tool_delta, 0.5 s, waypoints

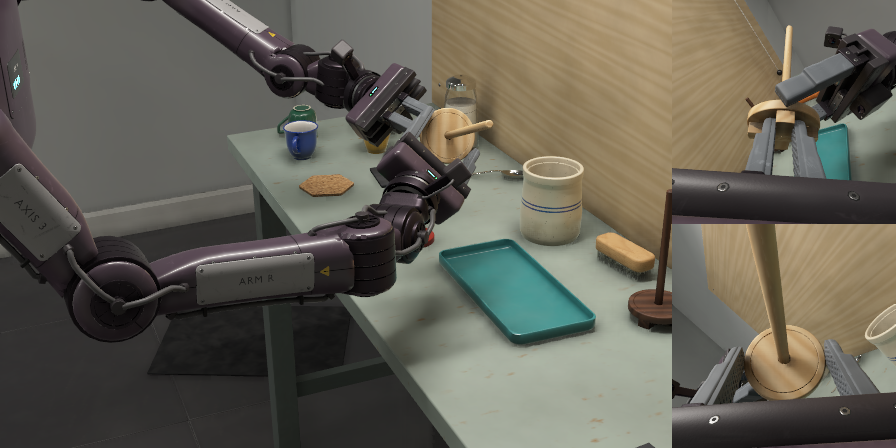R 130 488 1280, 41 -24 88, 71 69 -15, 74. L 109 484 1314, 60 8 -80, -67 59 -45, 15. Camera 695, -2 43 90, 100 4 0

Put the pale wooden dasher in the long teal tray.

R499500498500500500523 L501500501500500500485
